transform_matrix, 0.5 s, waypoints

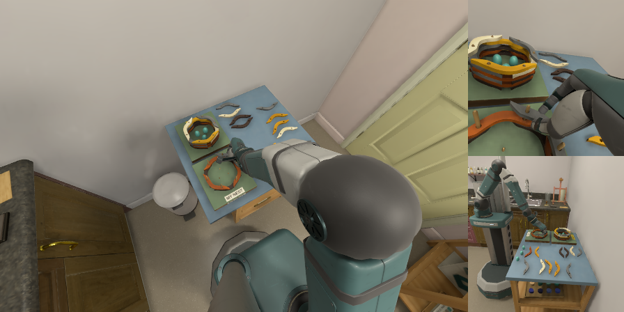R 111 546 76, -31 22 -92, 58 81 0, 4, tips 16 33 125, 16 58 126, 6 44 70. Base. Head 62 63. Camera -30 229 740, 21 40 -89, 88 -47 0
matrix: -0.751 0.582 -0.312 0.111 0.537 0.814 0.224 0.546 0.384 0.001 -0.923 0.076; gripper: 0.004; thumb: 0.016 0.033 0.125; index: 0.016 0.058 0.126; middle: 0.006 0.044 0.070
base: 0.000 0.000 0.000
head: 1.083 1.100

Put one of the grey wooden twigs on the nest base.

matrix: -0.759 0.575 -0.306 0.111 0.532 0.818 0.218 0.546 0.376 0.003 -0.927 0.060; gripper: 0.000; thumb: 0.016 0.037 0.124; index: 0.016 0.054 0.125
head: 1.074 1.095
